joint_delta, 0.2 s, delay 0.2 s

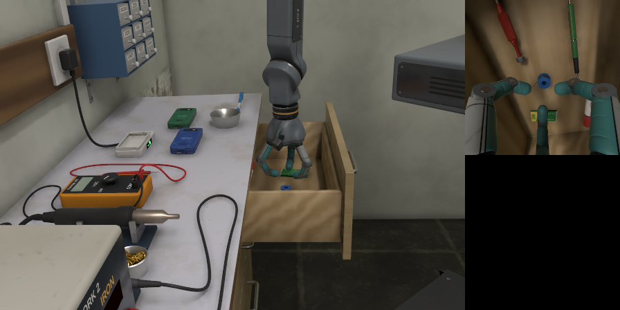R joints -23 75 103 6 3 13, 463 174 55, 0 0 -100, 100 6 0, 41, tips 0 -28 133, 25 14 132, -25 14 132. Torso joints 541. Camera -267 898 552, 73 -56 -39, -63 -77 -7

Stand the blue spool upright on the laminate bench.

R498565442513492546501t500500500i500500500m500500500
